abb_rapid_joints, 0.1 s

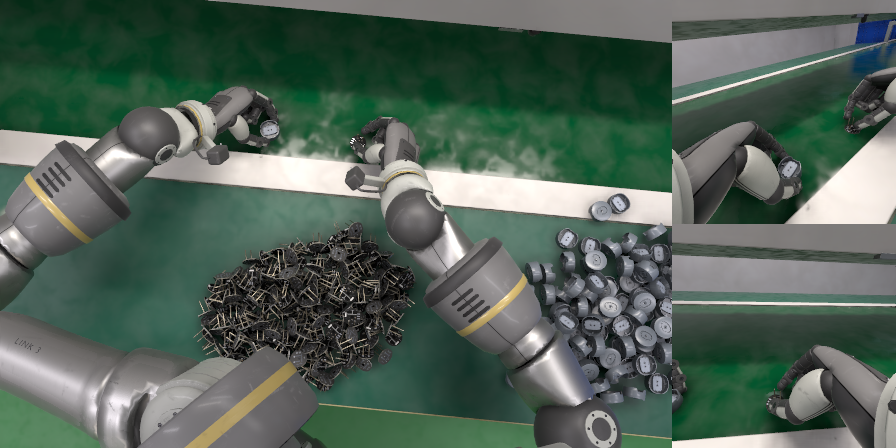R joints 114 -14 -90 77 -143 49 -85, 618 369 16, -23 57 -79, 93 37 0, 6, tips 12 26 105, 13 52 105, 5 37 62, -8 34 55, -18 33 50. L joints -24 50 60 123 81 -39 33, 521 470 9, 27 -46 -85, -86 -50 0, 13, tips 14 -22 104, 14 -58 105, 5 -37 57, -8 -33 51, -17 -33 46. Torso joints 54. Camera 409 184 946, 10 12 -99, 77 -64 0
T_ROB_R: MoveAbsJ [114.5,-14.3,-89.8,77.4,-142.8,48.8,-85.2], vmax, fine, tool0;
T_ROB_R: g_MoveTo 5.7;
T_ROB_R: Set_thumb [12.4,26.0,104.5];
T_ROB_R: Set_index [13.3,52.0,104.8];
T_ROB_R: Set_middle [5.3,36.6,62.4];
T_ROB_R: Set_ring [-8.1,33.7,55.5];
T_ROB_R: Set_little [-17.8,33.0,50.1];
T_ROB_L: MoveAbsJ [-23.7,49.8,59.8,122.6,81.3,-38.9,32.9], vmax, fine, tool0;
T_ROB_L: g_MoveTo 12.5;
T_ROB_L: Set_thumb [14.1,-22.0,104.2];
T_ROB_L: Set_index [14.1,-57.6,105.3];
T_ROB_L: Set_middle [5.3,-36.6,57.2];
T_ROB_L: Set_ring [-7.9,-33.4,51.1];
T_ROB_L: Set_little [-17.0,-32.7,46.4];
Set_torso [54.4];

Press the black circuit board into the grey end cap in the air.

T_ROB_R: MoveAbsJ [114.5,-14.4,-89.8,77.3,-142.8,48.8,-85.3], vmax, fine, tool0;
T_ROB_R: g_MoveTo 1.0;
T_ROB_R: Set_thumb [12.4,31.0,104.5];
T_ROB_R: Set_index [13.3,49.0,105.8];
T_ROB_R: Set_middle [5.2,36.8,62.0];
T_ROB_R: Set_ring [-8.2,34.4,55.3];
T_ROB_R: Set_little [-17.6,33.0,50.1];
T_ROB_L: MoveAbsJ [-23.7,49.8,59.7,122.6,81.3,-38.8,32.9], vmax, fine, tool0;
T_ROB_L: g_MoveTo 0.0;
T_ROB_L: Set_thumb [14.8,-41.7,97.6];
T_ROB_L: Set_index [16.0,-38.0,98.4];
T_ROB_L: Set_middle [5.3,-36.6,55.2];
T_ROB_L: Set_ring [-7.8,-33.4,48.8];
T_ROB_L: Set_little [-17.1,-32.8,44.1];
